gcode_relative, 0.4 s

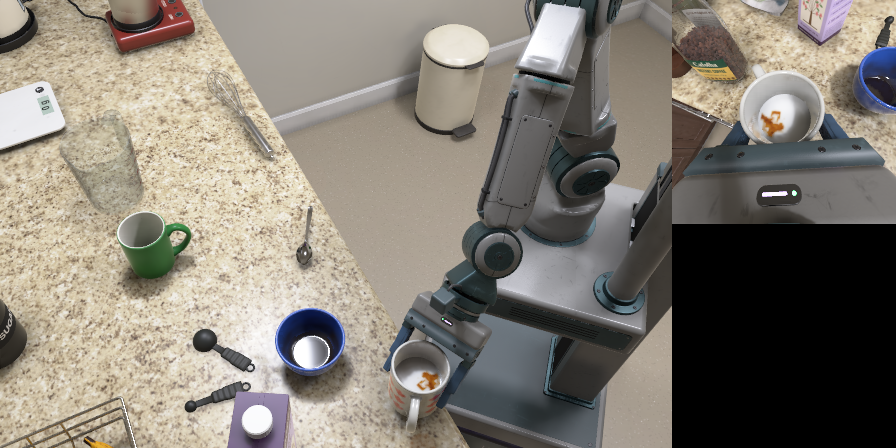R 226 490 52, 23 68 -70, 95 -32 -1, 82. Camera 212 889 921, 20 -58 -79, -94 -33 0

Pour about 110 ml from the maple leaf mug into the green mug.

G91 G1 X7.4 Y-1.4 Z29.0 A-0.1 B-0.2 C-1.2 S71.6
